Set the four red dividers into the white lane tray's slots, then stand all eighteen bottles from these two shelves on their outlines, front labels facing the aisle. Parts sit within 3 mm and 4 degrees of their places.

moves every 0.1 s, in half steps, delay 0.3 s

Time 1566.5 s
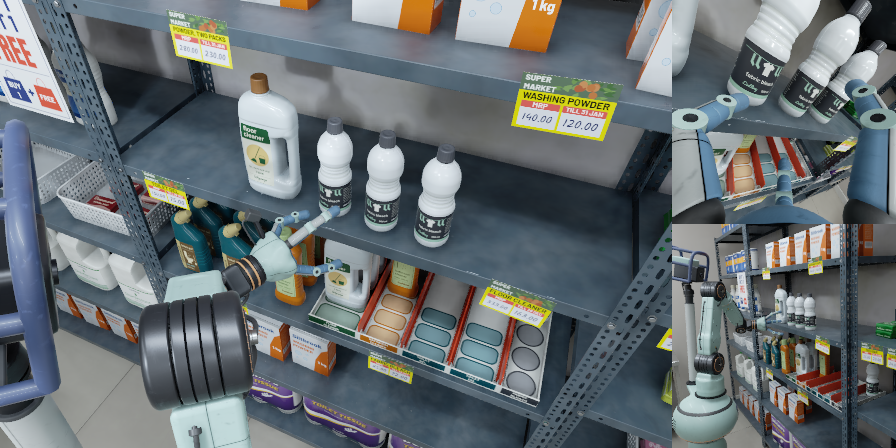C543 R489662421575498566566498425125t500448646i569540646m430540647e461603321

R552566502500508502500
R566564507498506500500
R577564510498506500500
R582560509
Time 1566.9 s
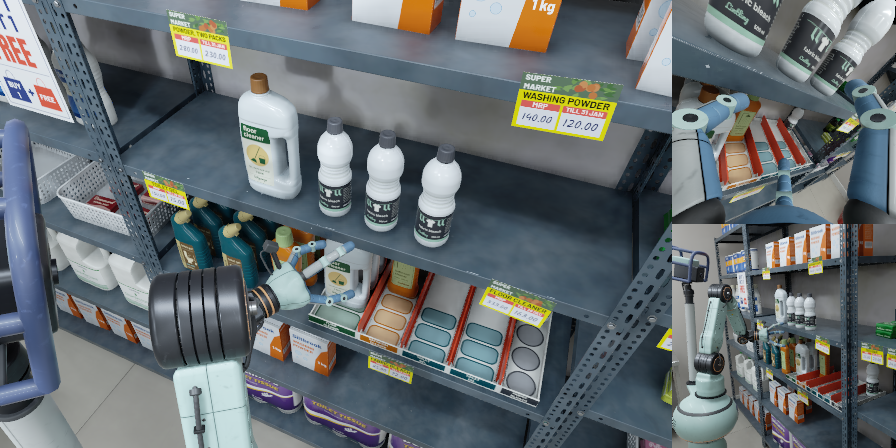C543 R497678417580498560560499420125t500448646i569540646m430540647e460607334

R580556503500500502500
R581548499
R581542499500496500500
R587540499500494500500
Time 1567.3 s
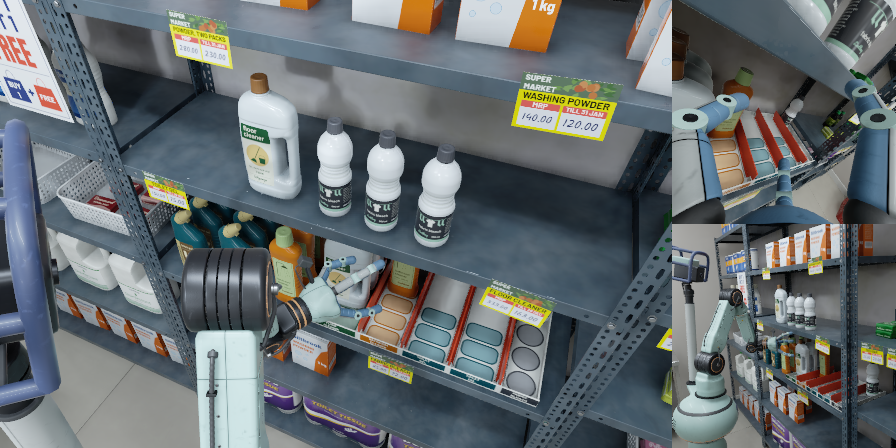C543 R513692419582498557557498418125t500448646i569540646m430540647e465614348

R595540500500494502500
R599540499500494502500
R601540499500494500500
R599538499500494500500
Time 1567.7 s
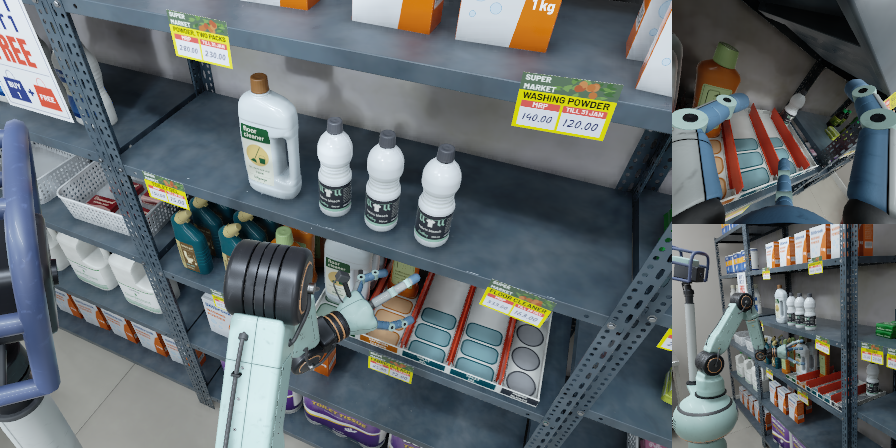C543 R532702419581499559559499419125t500448646i569540646m430540647e476621356

R599538499500494502500
R599536499500492502500
R599536499502492500500
R599538499502494500500
